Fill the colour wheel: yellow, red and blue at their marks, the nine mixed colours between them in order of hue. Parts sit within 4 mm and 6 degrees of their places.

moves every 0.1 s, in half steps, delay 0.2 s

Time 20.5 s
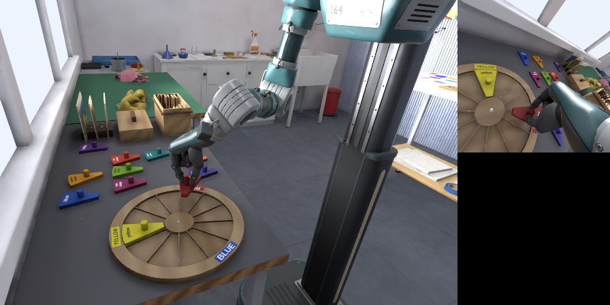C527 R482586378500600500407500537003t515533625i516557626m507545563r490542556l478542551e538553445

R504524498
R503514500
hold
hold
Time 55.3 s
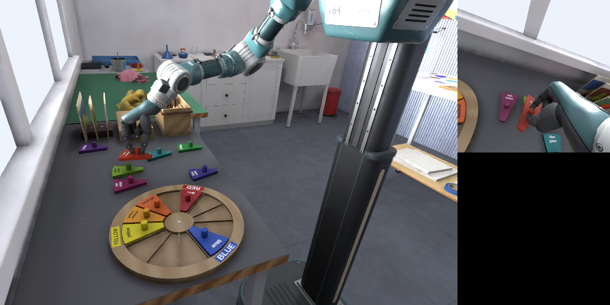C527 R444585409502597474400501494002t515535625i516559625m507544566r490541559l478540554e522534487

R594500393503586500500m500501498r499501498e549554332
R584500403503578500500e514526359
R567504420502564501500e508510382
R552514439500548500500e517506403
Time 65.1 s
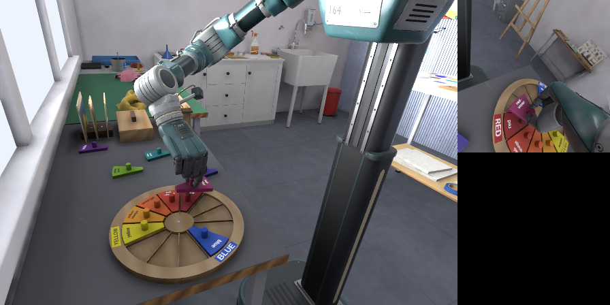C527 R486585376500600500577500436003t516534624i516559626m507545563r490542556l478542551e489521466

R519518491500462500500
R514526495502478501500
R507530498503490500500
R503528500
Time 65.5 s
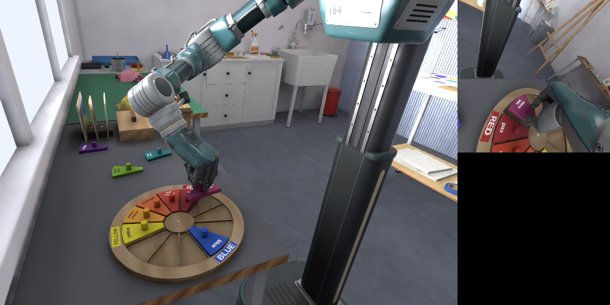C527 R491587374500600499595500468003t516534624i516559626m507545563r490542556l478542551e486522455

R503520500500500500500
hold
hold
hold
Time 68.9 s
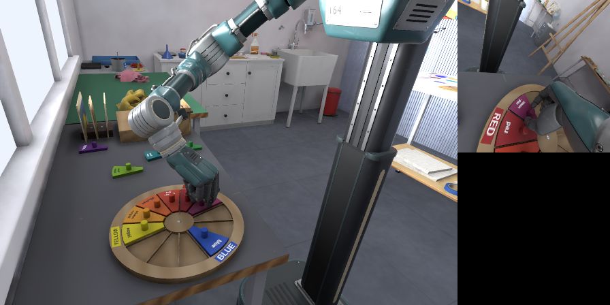C527 R491596373503600502595498469012t516528625i515566626m506544573r490541565l479539558e488526450

R481448516499516502500
R464460528498526503500
R444478543498538503500
R428492554495548504500
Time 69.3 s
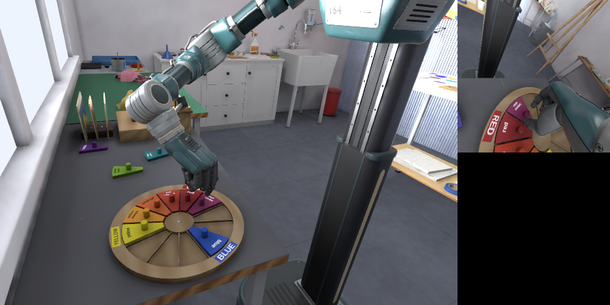C527 R489588375502600501593498464012t516528625i515566626m506544574r490541566l479539560e486523454

R415498564494558505500e514476582
R409500570495562506500e518472583
R405498572497566508500
R405500572496566509500
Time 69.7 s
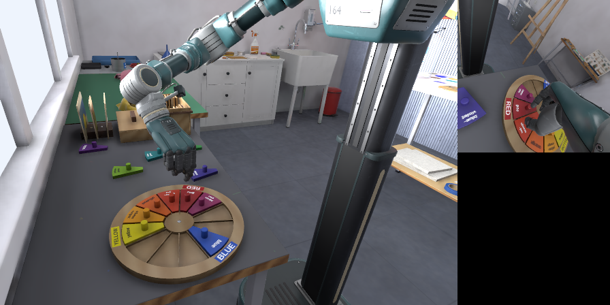C527 R475585385499600498578499437012t516528625i515566626m506544574r490541566l479539560e488519469

R405500572496566509500
R406500570497564510500
R406498570497564510500
R405498569499564512500
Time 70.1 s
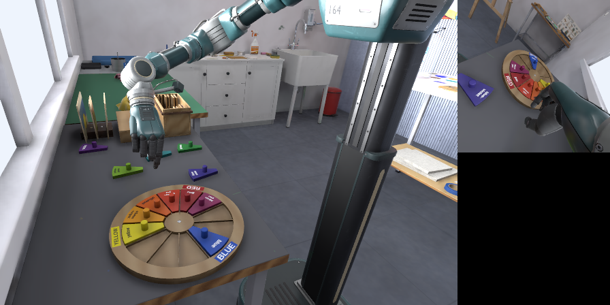C527 R455585399493600497541500409012t516528625i515566626m506544574r490541566l479539560e492514483

R405500569500566510500
R405500569500566510500e503482517
R406500570503566510500
R405498569504566511500
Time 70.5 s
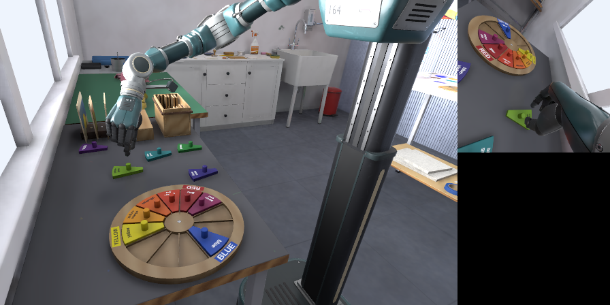C527 R435585414486599501497501400012t516528625i515566626m506544574r490541566l479539560e495511490

R408498564503564510500
R409498562503562510500
R418504557504554508500
R432518549505546506500
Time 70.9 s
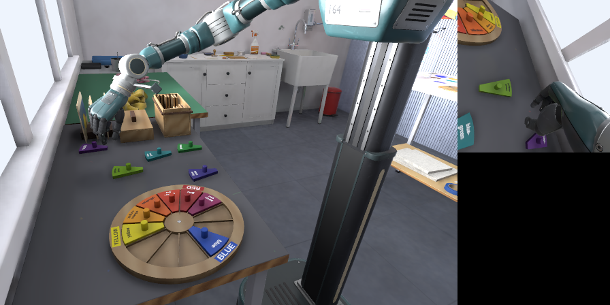C527 R415585428482598510453501412012t516528625i515566626m506544574r490541566l479539560e495508490

R448526536505534504500
R467532525503520502500
R483526513503510502500
R496514505
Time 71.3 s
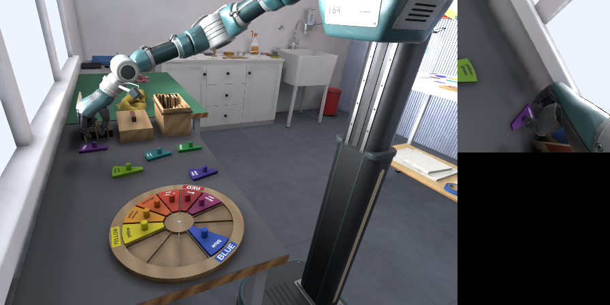C527 R400588439483597518427500431012t516528625i515566626m506544574r490541566l479539560e492512484

hold
R504498498
hold
hold
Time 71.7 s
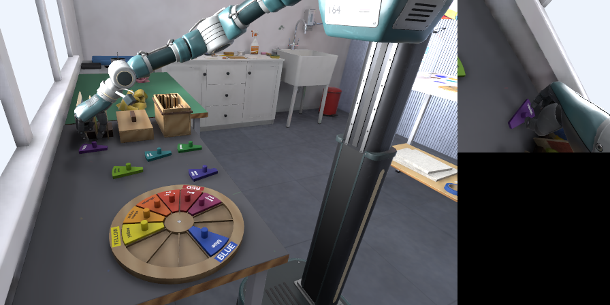C527 R397592441483597520424500435012t516528625i515566626m506544574r490541566l479539560e491514481

hold
R504506501
R502514504
R501524506
R498526506t499504500i500495500
R500522503t500506500i501492500
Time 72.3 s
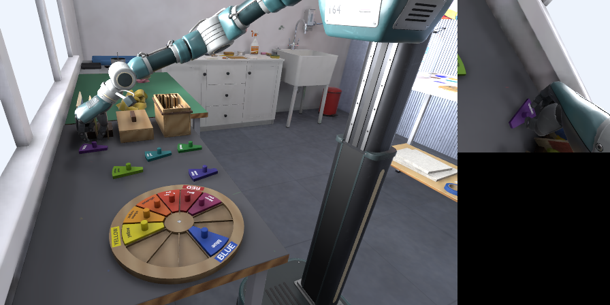C527 R397594441483597520424500435012t516528625i515566626m506544574r490541566l479539560e491514480

R502514501
Rt500506500i501492500
Rt500501499i500496499
R504502501t500505498i501493497r500500499l500500499
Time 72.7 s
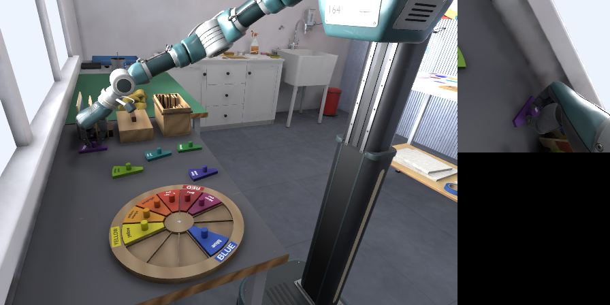C527 R396598442483597520424500435004t515532625i516560626m506544574r490541566l479539560e491516478

R503500500t500508497i501491496m500500497r500500497l501500497
R507486498i501493498
R510470493i501492498m500500497r500500497l501501497
R518452486500496500500t501507498i501494498m500500497r500500497l501500497
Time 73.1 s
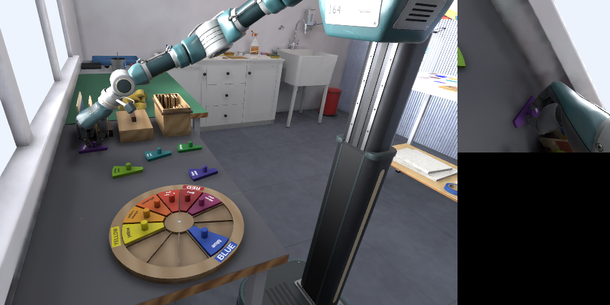C527 R396599443483597520424500435003t515533624i516557626m506544573r490541565l479539559e491516477

R527442477500488500500t501505499i501495498m500500497l500501498
R542444466500472500500m500500497r500501497
R559454457500454500500
R576474447500436500500t501506498i501494498l500501499
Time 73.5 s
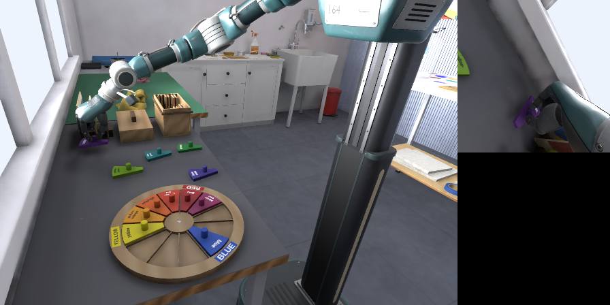C527 R399591440482597519427500432003t515533624i516558626m506544569r490541562l479539555e492513483

R584488440500422500500t501507498i501493498m500500499
R593498434498412499500t501508498i501492498m500500498r500501498l500501499
R597500430498406499500t501509498i501491498m500500497l500501498
R599498426498404499500i501491497r500501498
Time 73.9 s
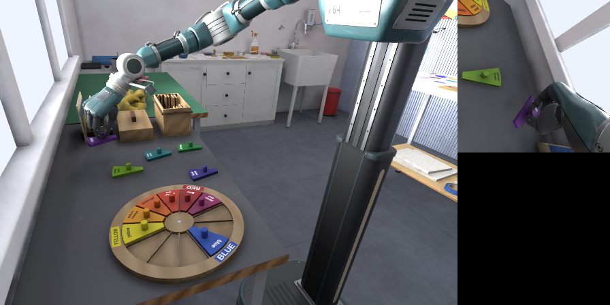C527 R412585430476596511459501409003t515533624i516558626m507544568r490542560l478541554e495508490

R599498426498404499500m500501498r500501498
R598498428500404500500m500501498l500500499e483516465
R598500428500404500500e476516458
R595498428500404500500e472518447
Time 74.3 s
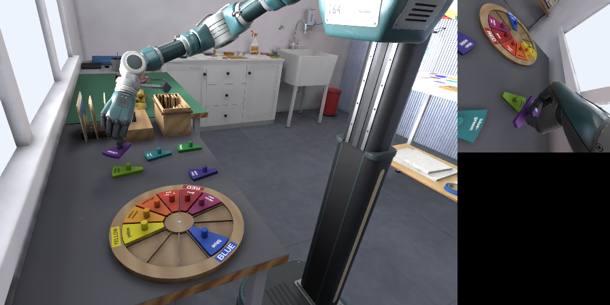C527 R431585416475597495522500403003t515533624i516557626m507544565r490543557l478542552e495511489

R596500427500404497500e470522436
R593498427498404499500e469518427
R595498426500404500500
R595498426500404500500
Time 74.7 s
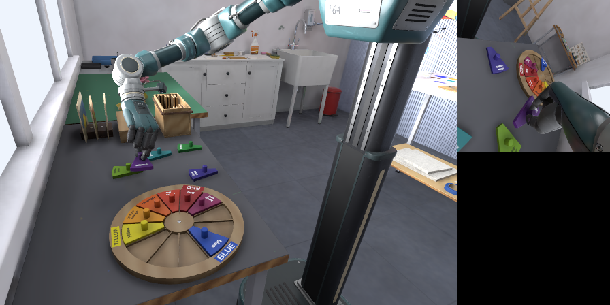C527 R450585402483597480577500437003t515533624i516557626m507545563r490543557l478541551e490514480

R595498426501406498500
R595500426503406500500
R593500427502406501500
R591498428500410500500
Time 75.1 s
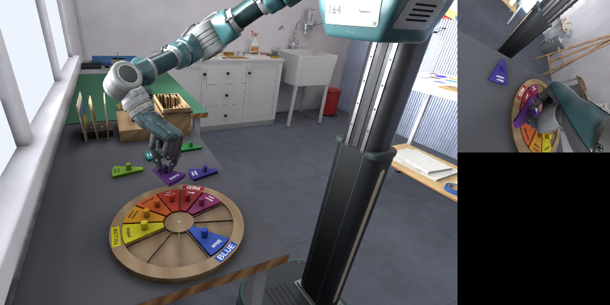C527 R469585387499596474600500498003t515533624i516557626m507545563r490543557l478541551e485518463

R584498433501416498500e492502390
R573502442503428500500
R559508454502442501500
R540518470500462500500
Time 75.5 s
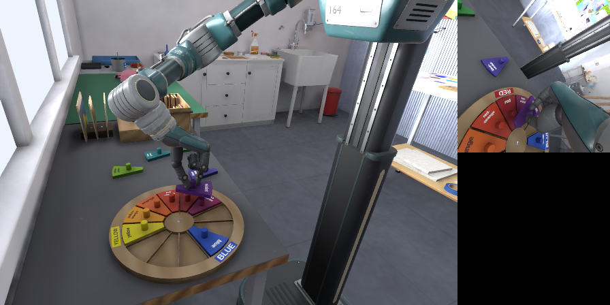C527 R488585373515596478582500557003t515533624i516557626m507545563r490543557l478541551e483520441

R525526483500478500500t501506498i501494498
R512530494t501504499i500496499m500499502r500499501l501500501
R505528496t501505499m500499503r500499502l501499502
R503520500m500499503r500499503
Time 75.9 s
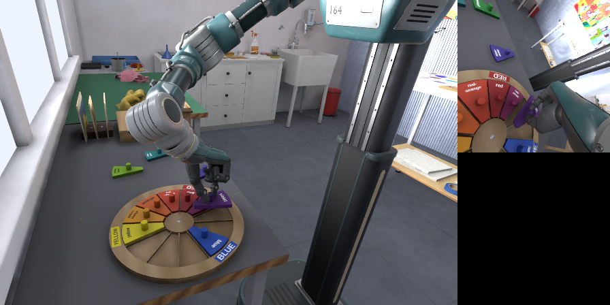C527 R497588367521597485561500579003t515533624i516557626m507545563r490543557l478541551e484521428

Rm500500503l500499502
hold
hold
hold
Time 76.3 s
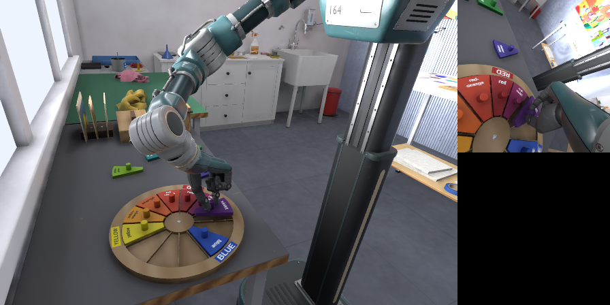C527 R497592366521597485560500580003t515533625i516558626m507544567r490542559l479540554e486522427

R500502500
R500506500
R500514500
R502520501
R503520500
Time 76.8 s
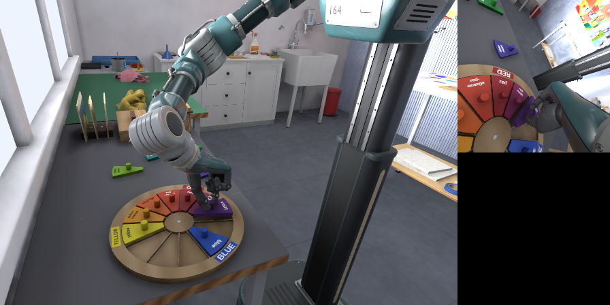C527 R497593366521597485560500580003t515533625i516558626m507544568r490542560l478540554e486522427

R503514500498500499500
hold
R503502500500500500500
R503502500i501494498
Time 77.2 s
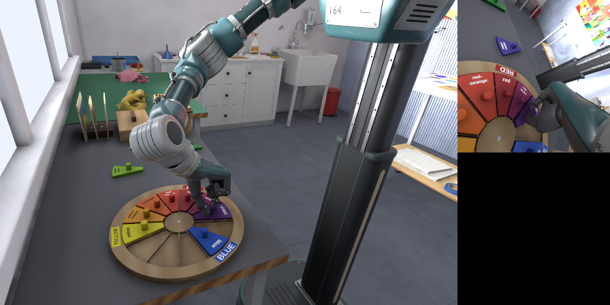C527 R497597366521596484560500580003t515533625i516558626m507544568r490542560l478540554e487523426

hold
Rt501507498i501493498m500500499
Ri501492498r500500499l501501499
Rt501508497i501491497m500500498r500500498
Rt501509497m500500497l500501498
Rr499501498
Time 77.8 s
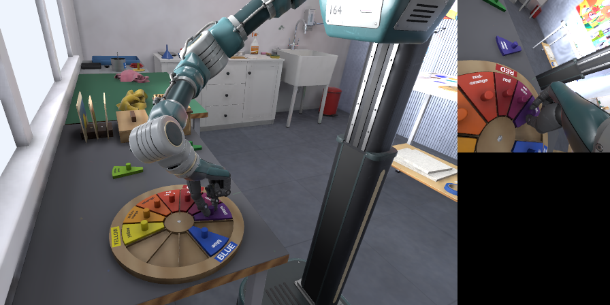C527 R497597367521596485560499580003t515533624i516558626m507544567r490542559l479541554e487523426

Rt501505499i501496499m500500499r500500499
R501500498t500500501i500500501m500500502r500500501l500500501
Rt500499500i500501500
Rt500498500i500502500
Rt500498499i500502499
R503500500t500497500i499503500l501500500
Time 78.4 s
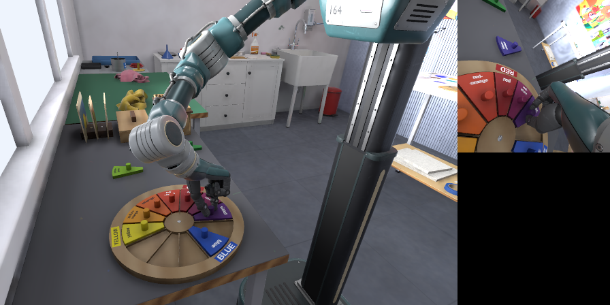C527 R497596366521596485560499580004t515532625i516559627m507544566r490542558l478541553e487523426

Rt500495500i499508500m500500502r500500502l501499502
Rt500498500i499509499m500498504l501498503
Rt500499500i499508499m499499505l500500503
Ri500503500m499499504r500500502l500500503
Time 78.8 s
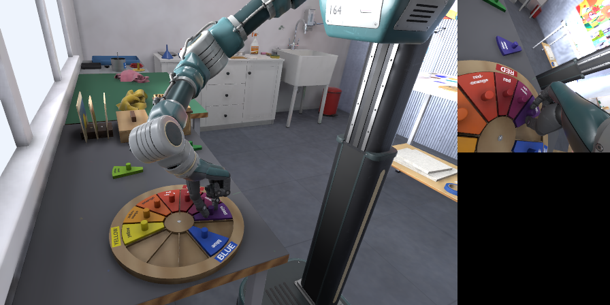C527 R497597366521596484560500580009t515529624i515561626m507545567r490542559l479541554e487523426

Ri500498500l500500502
R501498498m500500502r500500502
R501492498i500497500r500500502l500500501
R501484498m500501502l500500501
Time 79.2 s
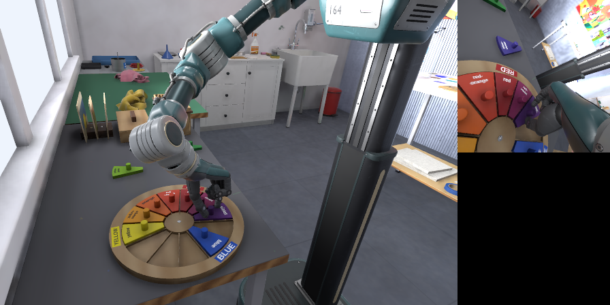C527 R497597367521596484560500580013t515528624i515568625m506543572r490542562l478540557e487523426

R502470501r500500502
R502452511502500501500r500499501e480478517
R501448526503500502500l501499501e469464529
R497460545505498506500r500499501e469464542
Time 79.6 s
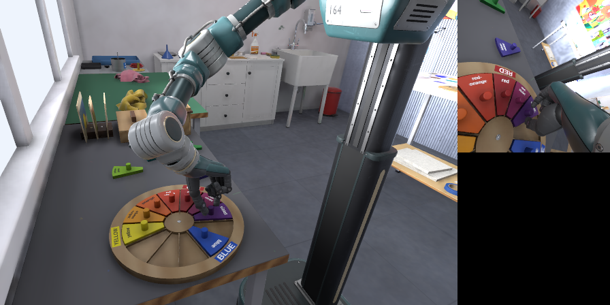C527 R497594366521596484560500580012t515528624i515566625m506544574r490542564l478540559e486523427

R494478565506498509500
R491490583507498510500r500499501
R489498599511498513500
R489500606512496514500e485470578
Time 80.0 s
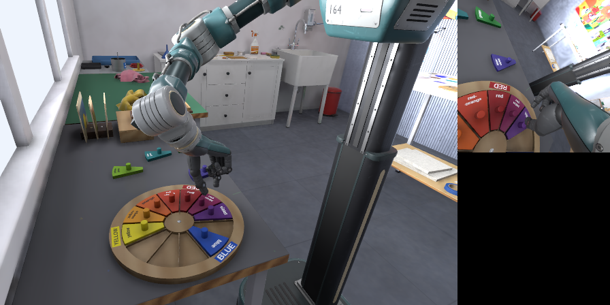C527 R496586375517598487559500580012t515528624i515566625m506544574r490541565l479539560e480516435

R488500608511496516500e483458577
R487498602509496514500e490460574
R490506592509498512500e501476566
R493516577508498509500
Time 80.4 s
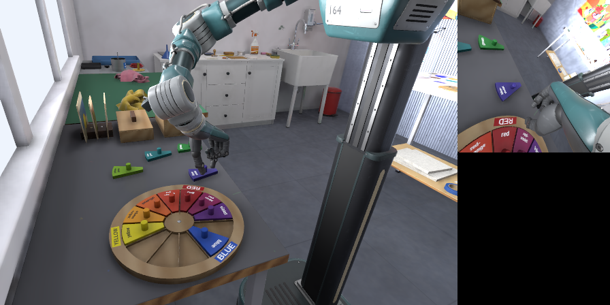C527 R492585396508599494558500582012t515528624i515566625m506544574r490540566l479539560e478511451

R496526556507498508500
R498530533
R499526514503500502500
R501514506
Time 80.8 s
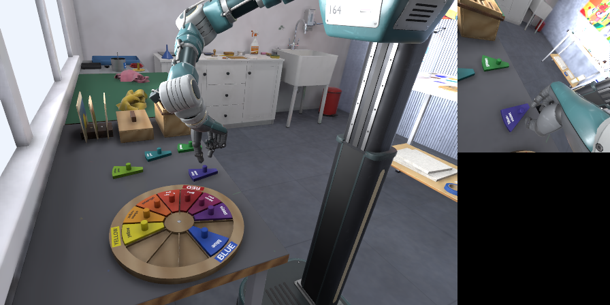C527 R490588412501600499556500583012t515528624i515566625m506544574r490540566l479539560e478508462

R503504500
hold
hold
hold
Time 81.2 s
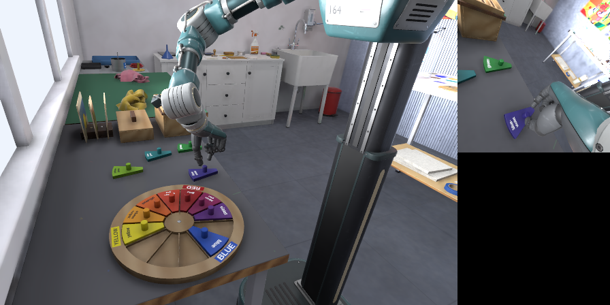C527 R490592414500600500556500583012t515528624i515566625m506544574r490540566l479539560e479509463

R504508498
R504516498499500502500
R504526498
R502528497t500503500i500497500
R502524497t500505500i500495500
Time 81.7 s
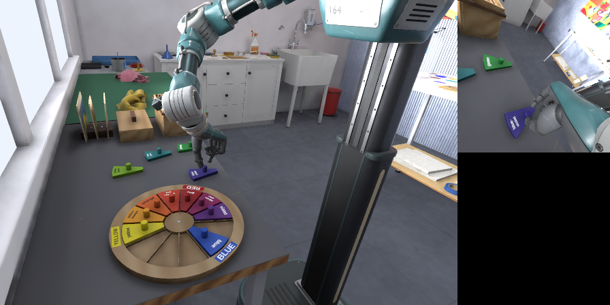C527 R490594414500600500556500583012t515528624i515566625m506544574r490540566l479539560e480510462

R501516498t500505500
R503508500t500505500i501495500
Rt500504500i501495500
Rt499500500i501495500
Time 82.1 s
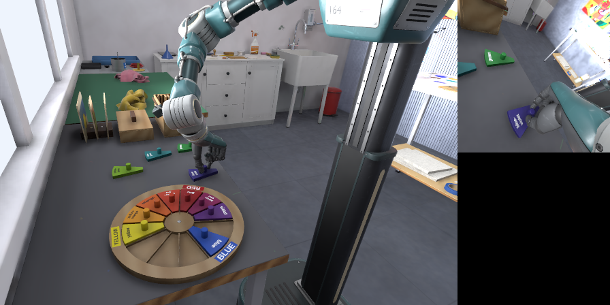C527 R490598414500600500556500583005t515533624i515561625m506544574r490540566l479539560e480512461

R501498498t500499500
R501488498t500506498i500495498m500500499
R501472498t501512497i501492497m500500497r500500497l500500498
R502454497500506500500
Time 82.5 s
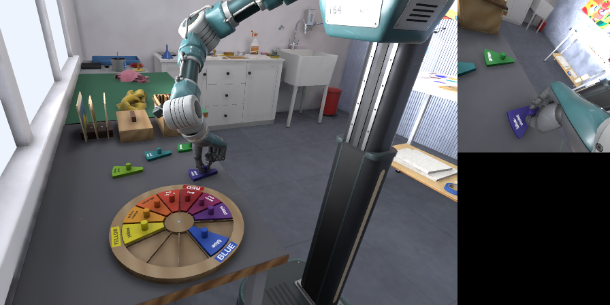C527 R490598414500600500556500583005t515532625i516558626m506544574r490540566l479539560e480512461

R505444494500514500500m500500497r500500497l501500497
R505446484500528500500i501492497m500500497r500500497l501501497
R506456475500544500500t501509497i501491497m500500497r500500497
R508476466500562500500m500500497r500500497l500500498
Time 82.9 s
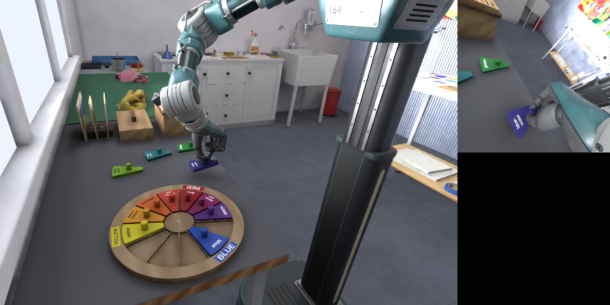C527 R490589413500600500561500579002t515535625i516559626m506544571r490540563l479539557e479509463

R508490459500576500500m500500497r500500497l500500498e506504509
R510498453500586500500
R510500450500592500500m500500497r500501497l500501498
R512500449498594499500
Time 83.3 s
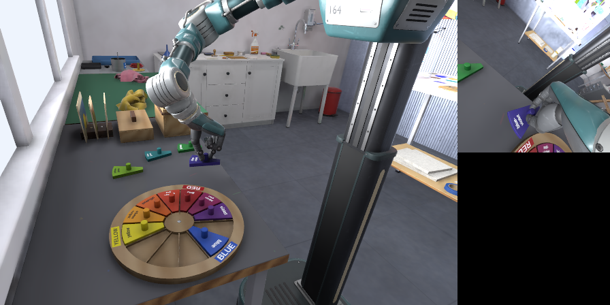C527 R491585406500600500590500544002t515534624i516559625m506544568r491540559l479540554e480509465

R511500448498594499500
R511500448497594500500m500500497r499501499l500501499
R510500450499594502500e522504538
R511500448499594502500e520502537
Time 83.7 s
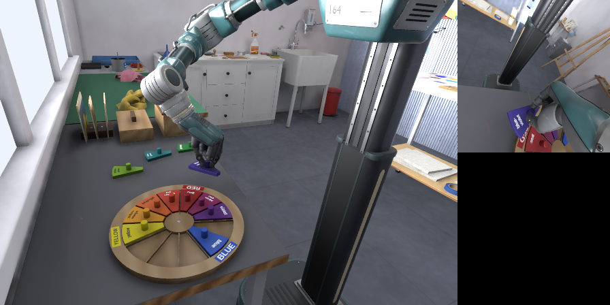C527 R493585396501600501598500481002t515534624i516559625m506544565r491541557l479540552e483511470

R511500448499594502500m500501499r500501499l500501499
R511500448499594502500
R511498448497594500500
R512498447497592500500e551550515
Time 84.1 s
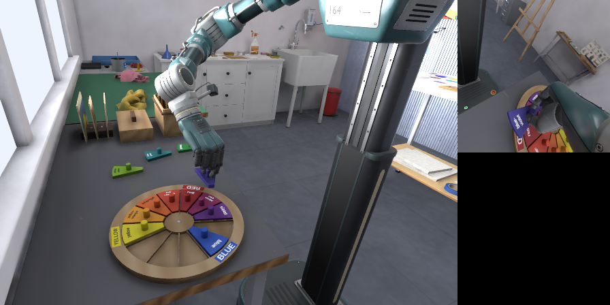C527 R494585386500600501566501425003t515534624i516559625m506545563r490542556l478542551e487513476

R512500447499592502500e575580506
R514502448500594503500e587594490
R512500447499596504500e590592472
R509498447499596504500e596594451
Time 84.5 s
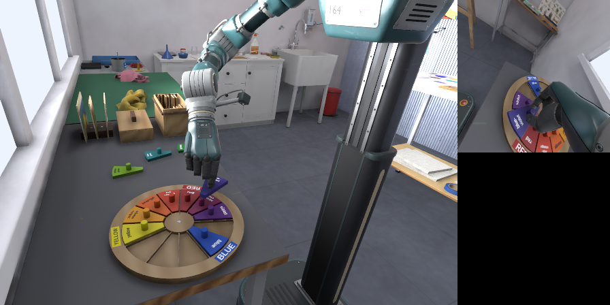C527 R496585376502600501508501400003t515534624i516559625m506545562r490542556l478542551e497522479

R509498447499594504500
R510498450500592503500
R510498453500586503500
R507502460500574503500
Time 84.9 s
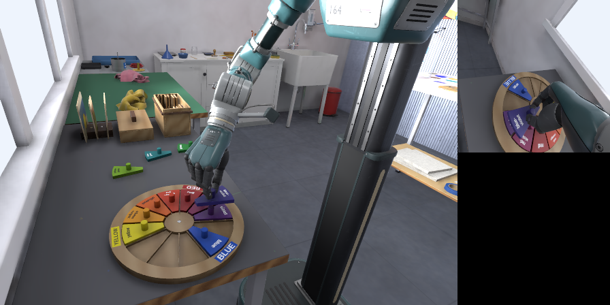C527 R497585365501600500446501416003t515534624i516559625m506545562r490542556l478542551e515540470

R507508468500558503500
R505518479502540501500
R504526488502524501500
R504530495
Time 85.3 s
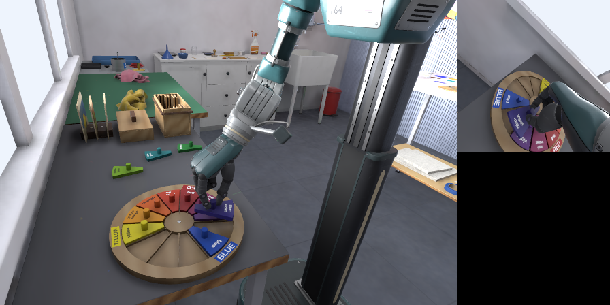C527 R498586358501600499414500450003t515534624i516559625m506545562r490542556l478542551e532551453

R504528498
R504518498
hold
hold
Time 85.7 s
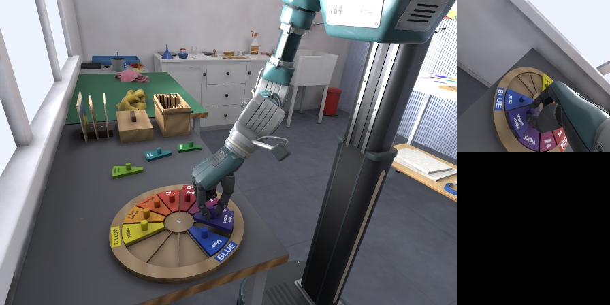C527 R499592357501600500410501456003t515534624i516559625m506545562r490542556l478542551e536552449

R503500500
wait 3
R501502498499502502500
R500506500498504503500
R501512498
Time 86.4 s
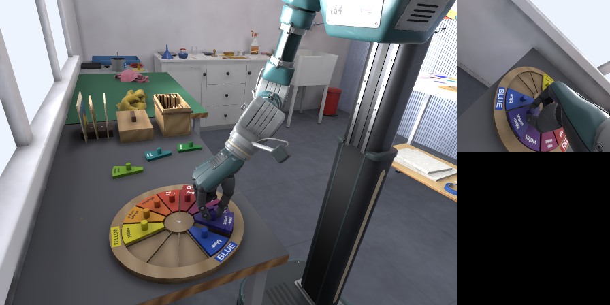C527 R499592357500600500410500456003t515534624i516559625m506545562r490542556l478542551e536552450

R503516500499502502500e498498503
R503516500
R500514500
hold
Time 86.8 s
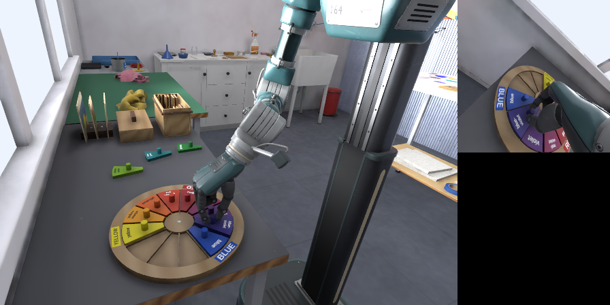C527 R499595357499600498409499458003t515534624i516559625m506545562r490542556l478542551e537552450

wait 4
Rt501504499i501495499
Rt499500500i500499500
R503498500t500499500i500501500
Rt500498500i500502500
Rt500498500
Rt500497500i499503500
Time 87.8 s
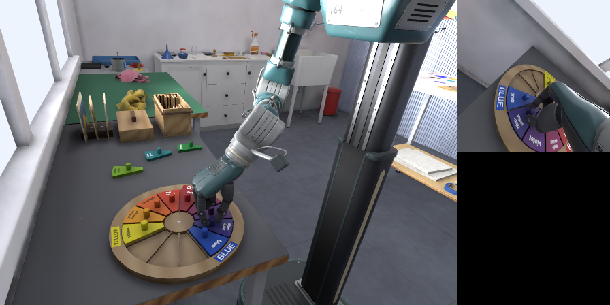C527 R498596357499600498409499458005t515533625i516560626m506545562r490542556l478542551e537552450

Rt500496500i499504500m500498503r500500503l501498502
Rm500499503r500499503l500499503
Rm500500506r500498507l501498506
Rm500500504l500499504
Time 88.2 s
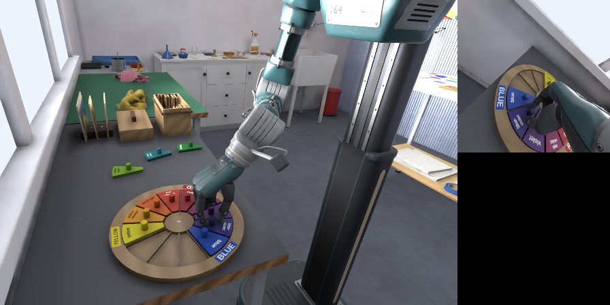C527 R498596357499600498409499458010t515529624i515563626m506544564r490542557l478541552e537552450

Rm500498505
Rm500498504r500500502l500500502
Rm500499504r500500502
Rr500500502
